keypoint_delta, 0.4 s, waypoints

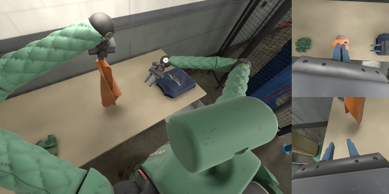R 85 771 661, -59 58 -57, -70 0 72, 40. L -181 447 528, -24 92 31, 91 11 39, 4. Base. Camera 1828, 7 82 57, 100 -9 0

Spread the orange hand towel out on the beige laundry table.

R500500500500500500500501500 L498499503496499501510505494 B500500500
